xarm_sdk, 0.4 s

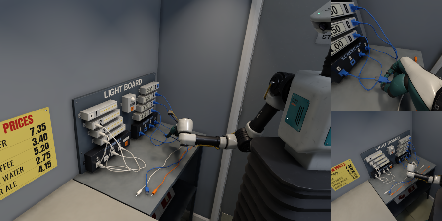R 433 -493 88, 53 -33 -78, -51 -86 1, 3, tips 16 34 123, 16 60 124, 7 45 63, -10 43 55, -22 42 51. Base. Camera 556 630 701, -8 -92 -38, -100 6 6
arm.set_servo_cartesian([433.4, -492.9, 87.5, 179.1, -38.8, -29.9])
arm.set_gripper_position(29)
arm.move_thumb(15.9, 34.0, 123.3)
arm.move_index(15.8, 60.0, 124.2)
arm.move_middle(6.9, 44.6, 62.7)
arm.move_ring(-10.1, 43.4, 55.4)
arm.move_little(-22.0, 42.1, 50.7)
base.move(0.0, 0.0, 0.0)

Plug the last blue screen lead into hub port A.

arm.set_servo_cartesian([430.9, -490.6, 89.7, 179.1, -39.0, -29.8])
arm.set_gripper_position(0)
arm.move_thumb(16.9, 45.1, 120.0)
arm.move_index(17.7, 48.5, 120.4)
arm.move_middle(6.9, 44.7, 63.3)
arm.move_ring(-10.3, 43.7, 55.3)
arm.move_little(-21.3, 41.3, 50.9)
base.move(6.5, -6.9, 0.0)
